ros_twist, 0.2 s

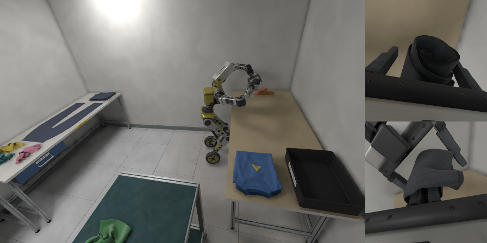R 459 -31 1119, 46 89 0, 89 -46 -1, 8. L 488 -18 1108, 45 -23 -86, 77 -39 51, 107. Base. Camera -172 -1970 1913, -11 84 -54, 99 5 -13

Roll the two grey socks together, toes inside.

right_twist: {linear: {x: 0.000, y: 0.000, z: 0.000}, angular: {x: 0.00, y: 0.00, z: 0.00}}
right_gripper: {position: 0.006}
left_twist: {linear: {x: -0.006, y: 0.007, z: -0.006}, angular: {x: 0.00, y: 0.00, z: 0.00}}
left_gripper: {position: 0.104}
cmd_vel: {linear: {x: 0.000, y: 0.000}, angular: {z: 0.00}}
